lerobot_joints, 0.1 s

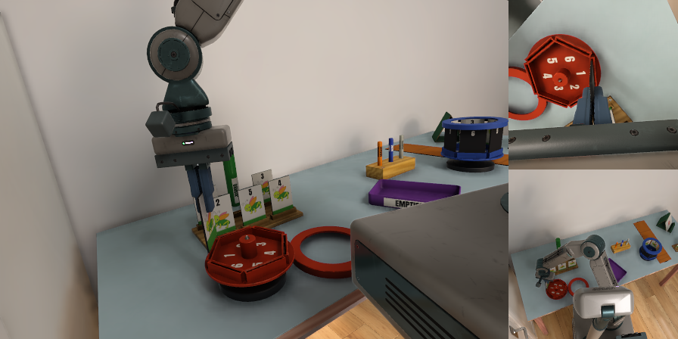R joints -23 37 41 113 -36 44 -77, 334 376 143, 1 -1 -100, 32 95 0, 3. Torso joints 522. Camera -104 379 311, 94 -20 -27, -24 -96 -12
{"j1.pos": -22.6, "j2.pos": 36.8, "j3.pos": 40.7, "j4.pos": 112.7, "j5.pos": -36.0, "j6.pos": 43.6, "j7.pos": -76.7, "grip.pos": 3, "t1.pos": 522.3}

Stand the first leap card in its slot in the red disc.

{"j1.pos": -22.8, "j2.pos": 38.0, "j3.pos": 40.3, "j4.pos": 112.6, "j5.pos": -36.6, "j6.pos": 42.8, "j7.pos": -76.9, "grip.pos": 1, "t1.pos": 522.3}
